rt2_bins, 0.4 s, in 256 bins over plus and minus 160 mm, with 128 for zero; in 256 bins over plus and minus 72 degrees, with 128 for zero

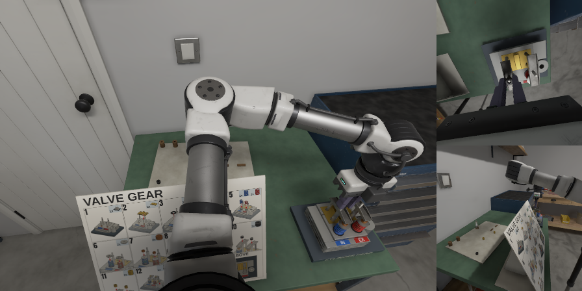R 490 -382 163, 0 1 -100, 0 -100 -1, 14. Base. Camera 251 -11 658, 71 -10 -70, -13 -99 0

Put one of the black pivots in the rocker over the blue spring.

0 128 128 123 128 128 128 228 128 128 128
